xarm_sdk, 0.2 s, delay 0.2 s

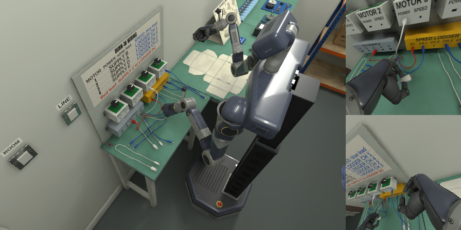R 489 -323 372, 11 87 -48, 93 -26 -26, 6, tips 17 32 106, 18 63 108, 6 43 74, -10 40 66, -21 39 60. L 456 37 95, 10 -36 -93, -90 -42 7, 5, tips 18 -33 107, 18 -60 107, 7 -45 63, -10 -43 56, -22 -42 51. Base. Camera 37 769 1216, 28 -52 -81, -86 -51 2
right.set_servo_cartesian([488.9, -323.4, 372.4, -151.9, -57.1, 50.3])
right.set_gripper_position(56)
right.move_thumb(17.0, 31.7, 106.0)
right.move_index(17.8, 62.6, 107.7)
right.move_middle(6.5, 43.4, 73.7)
right.move_ring(-9.8, 39.9, 66.1)
right.move_little(-21.5, 38.7, 60.0)
left.set_servo_cartesian([456.2, 36.6, 94.8, 175.7, -21.5, -63.4])
left.set_gripper_position(43)
left.move_thumb(18.3, -32.5, 106.7)
left.move_index(18.2, -59.7, 107.0)
left.move_middle(6.7, -45.1, 62.9)
left.move_ring(-10.4, -43.0, 55.8)
left.move_little(-22.0, -41.7, 51.0)
base.move(0.0, 0.0, 0.0)

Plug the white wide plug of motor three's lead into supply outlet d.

right.set_servo_cartesian([488.8, -323.3, 372.4, -151.9, -57.1, 50.2])
right.set_gripper_position(60)
right.move_thumb(17.1, 31.6, 106.0)
right.move_index(18.1, 63.0, 108.5)
right.move_middle(6.4, 43.7, 73.4)
right.move_ring(-9.9, 39.8, 66.1)
right.move_little(-21.3, 38.6, 60.0)
left.set_servo_cartesian([485.5, 91.7, 98.3, 178.9, -23.0, -37.3])
left.set_gripper_position(0)
left.move_thumb(19.3, -49.6, 96.7)
left.move_index(21.2, -44.7, 99.0)
left.move_middle(6.7, -44.3, 62.6)
left.move_ring(-10.7, -43.4, 55.6)
left.move_little(-21.5, -41.7, 51.0)
base.move(0.0, -0.1, 0.0)
